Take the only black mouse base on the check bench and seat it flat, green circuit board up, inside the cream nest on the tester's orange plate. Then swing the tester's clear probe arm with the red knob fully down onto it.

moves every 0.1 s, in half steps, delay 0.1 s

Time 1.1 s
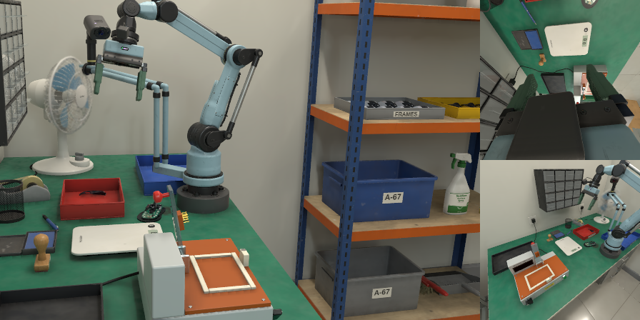C514 R425547592493595469594517529094

hold
R506512506503502499500
R517532517503504497500
R528562529511508493500
R537590539521514488500
R542610542529518485500
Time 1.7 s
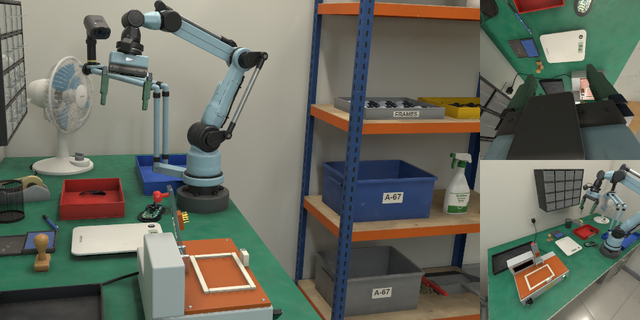C514 R429556596495597474596512526094

R542618542535520485492
R538622543541520487500
R534622542546520491492
R529616538542520496500
R523606531538520501500
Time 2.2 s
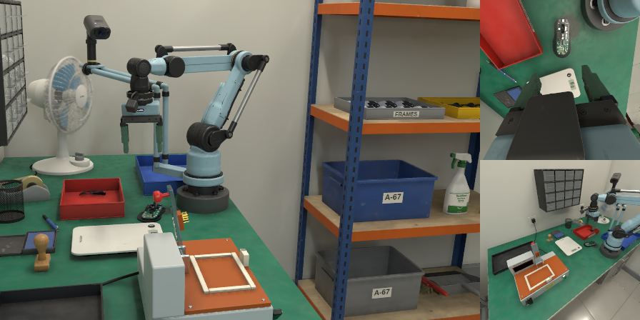C514 R439588607504599509600495508078

R518598528532518505494
R512594526528514506500
R509588522521512505500
R507574517515510505500
R504558512508508503500
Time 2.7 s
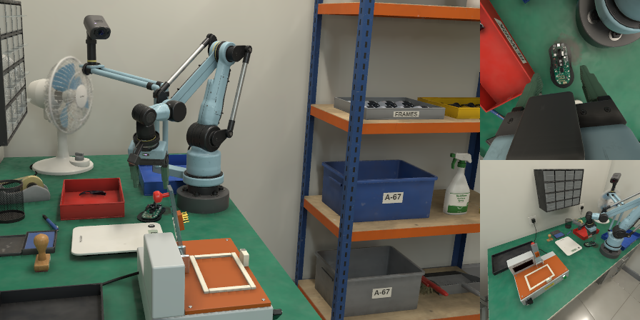C514 R443613614503594534600499493072

R502534507
hold
R500502500
hold
hold
R499518502
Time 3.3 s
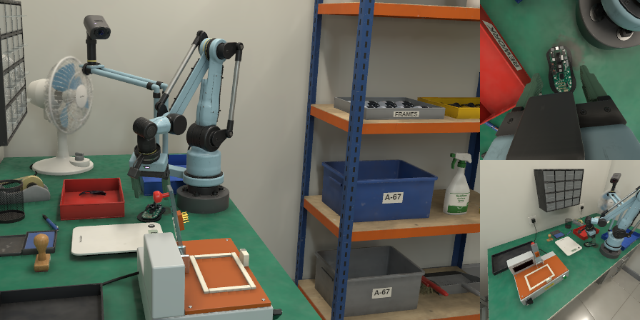C514 R443620616503593536600500490072

R500536506
R500540506
R500538506
R501532504
R501522504
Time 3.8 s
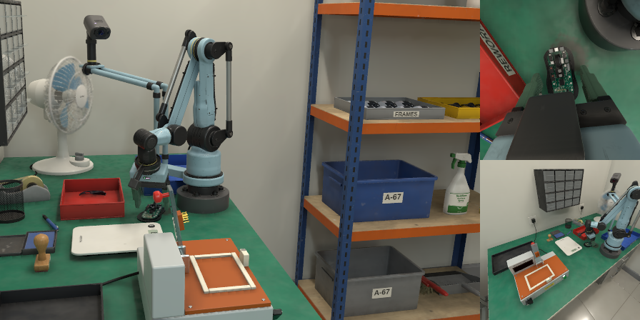C514 R443628617503593535600500491072

R501512503
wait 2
R500500500500500500460
R500500500500500500460
R500500500500500500460
hold
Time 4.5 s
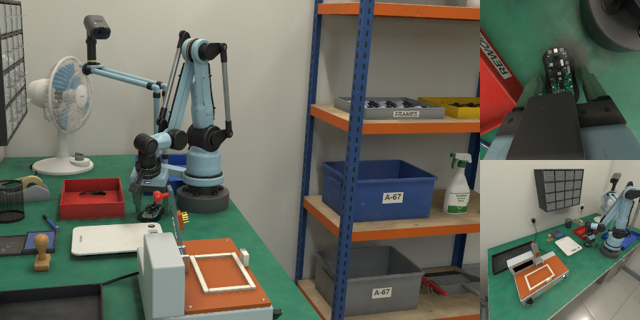C514 R443631618503593535600500491072

hold
R500500500500500500460
R500500500500500500460
R500500500500500500490
R500500500500500500490
R500500500500500500490
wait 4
R500476494500498500500
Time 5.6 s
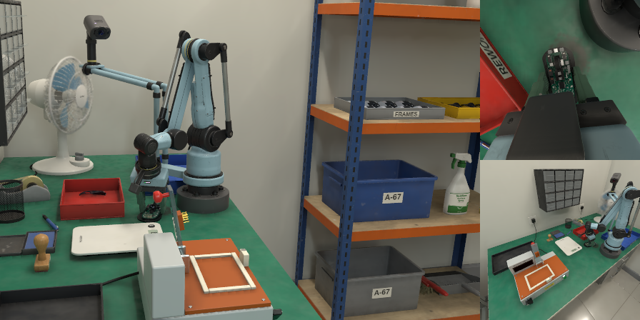C514 R443631618503593535600500491049

R503452486500492500500
R511432468500472500500
R519420447500452500500
R525422428500438500500
R528430414500428500500
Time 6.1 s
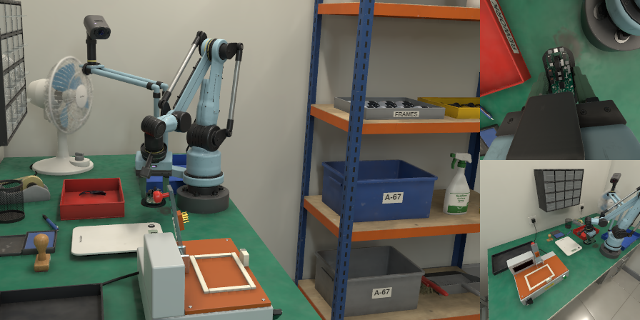C514 R446615609494593535599500515049

R531442407500424500500
R531452405501422498500
R531460407501422498500
R531466405498420499500
R531472407498422499500
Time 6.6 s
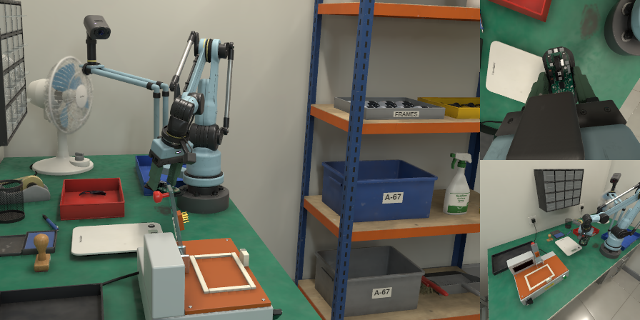C514 R454602585473593524566500575049

R531474407500420500500
R533478408500422500500
R533480408498422499500
R534484408498422499500
R534486408500422500500
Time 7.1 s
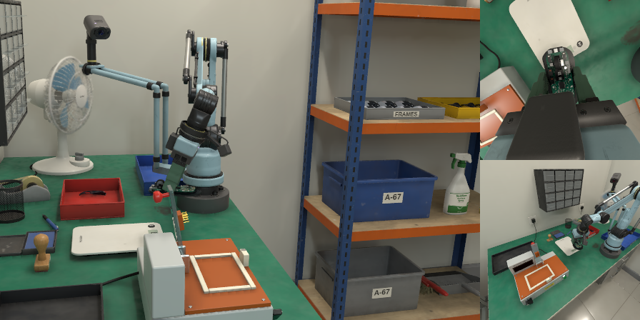C514 R462595561464593501502500600049

R536488409500422500500
R537488407499420497500
R539492408499422497500
R539494408500424500500
R541496406500422500500
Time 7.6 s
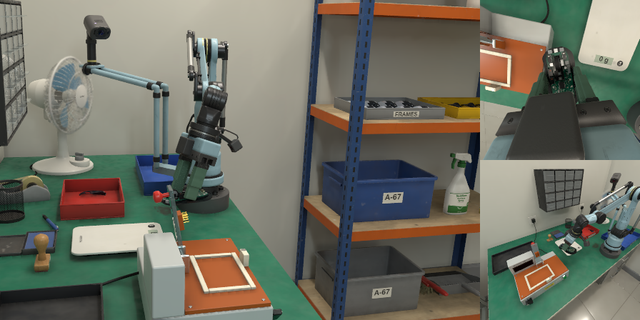C514 R471593539472594479441500581049

R543498403498422499500
R544502399498422499500
R547506396498422499500
R551510391498424499500
R552516389498428499500
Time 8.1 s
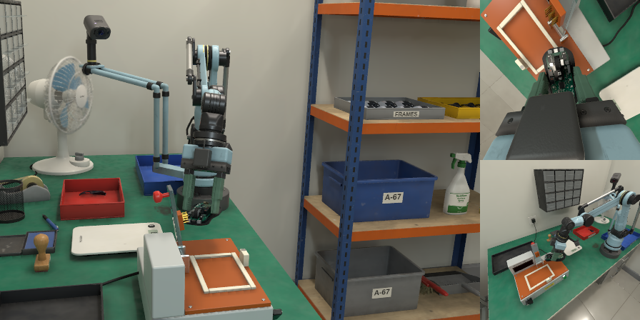C514 R484593511494594465401500516049

R548528394500440500500
R541538406500454500500
R530540434498474499500
R515536463
R506522483
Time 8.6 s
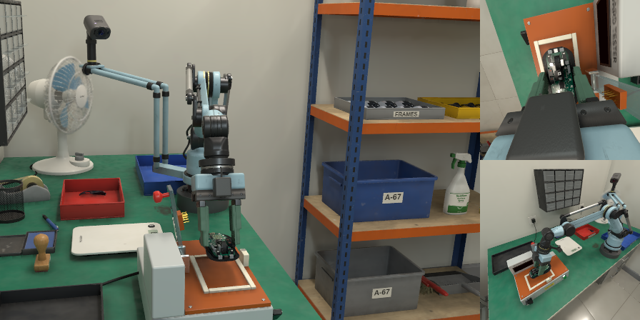C514 R494601488508593465403499475049

R502508494
hold
hold
R501516498
R504532495
R504536495
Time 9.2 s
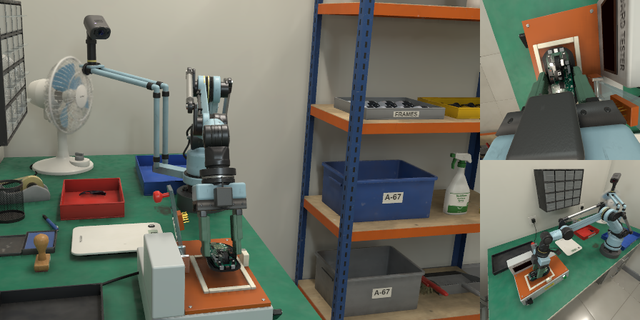C514 R495605486509593465403500475049

R501530496
R501524498
R500518500
hold
hold
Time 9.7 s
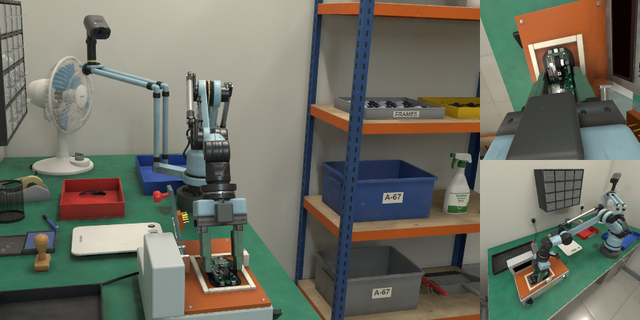C514 R495612485509593465403500475049

hold
R500502500500500500510
R500502500500500500505
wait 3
R500500500
hold
R500500500500500500497
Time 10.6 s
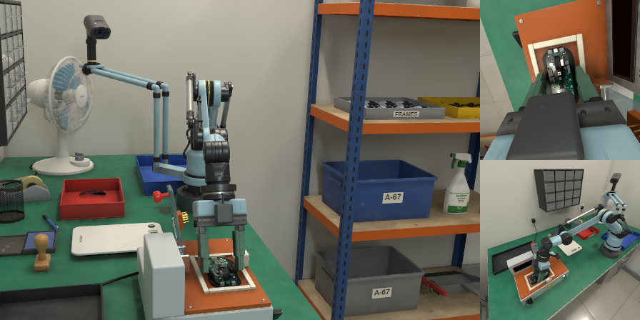C514 R495612486509593465403500475056

hold
hold
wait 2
R500478500
R499454502501502498500
R499432510499512491500
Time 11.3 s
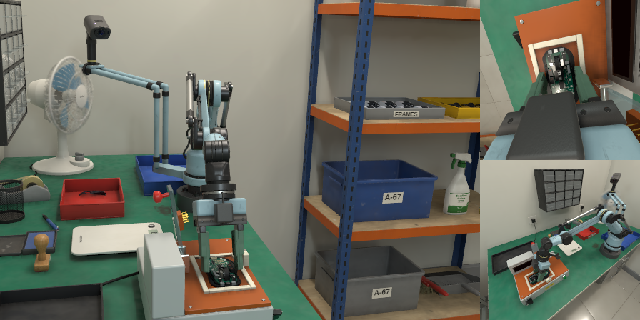C514 R495610486509593465403500475053

R496420524495526483500
R488416545491546471500
R481420561491562461497
R471430564489572452500
R464438559491574448500
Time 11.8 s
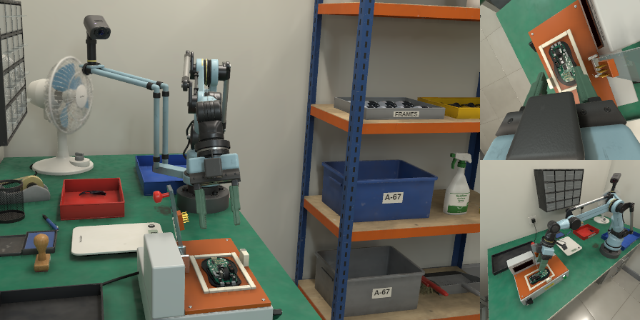C514 R493590494515589456402519506053

R452442551491574446500
R442446539491574446500
R429452520491574446500
R420458497491572448500
R418470469490568450500
